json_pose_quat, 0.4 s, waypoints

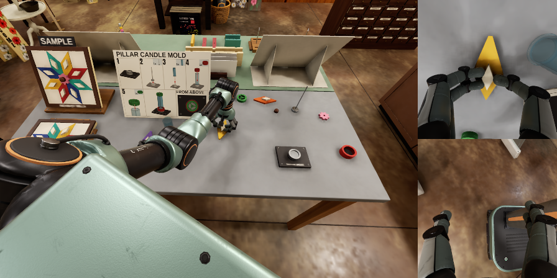R -109 -313 630, -60 16 -78, -2 98 22, 126, tips 0 -75 146, 12 74 147, -12 74 147. L 612 271 858, 0 0 -100, -26 97 0, 13, tips 0 18 129, 12 -12 130, -12 -12 130. Base. Head 32 55. Camera 113 38 1553, 49 30 -82, 53 -85 0
{"right": {"position": [-0.109, -0.313, 0.630], "rotation": [0.314, 0.045, -0.943, -0.100], "gripper": 0.126, "thumb": [0.000, -0.075, 0.146], "index": [0.012, 0.074, 0.147], "middle": [-0.012, 0.074, 0.147]}, "left": {"position": [0.612, 0.271, 0.858], "rotation": [0.002, 0.129, -0.992, 0.000], "gripper": 0.013, "thumb": [0.000, 0.018, 0.129], "index": [0.012, -0.012, 0.130], "middle": [-0.012, -0.012, 0.130]}, "base": [0.000, 0.000, 0.000], "head": [0.557, 0.960]}

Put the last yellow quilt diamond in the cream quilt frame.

{"right": {"position": [-0.110, -0.313, 0.630]}, "left": {"position": [0.611, 0.271, 0.871], "gripper": 0.000, "thumb": [0.000, 0.010, 0.126], "index": [0.012, -0.006, 0.128], "middle": [-0.012, -0.007, 0.128]}}
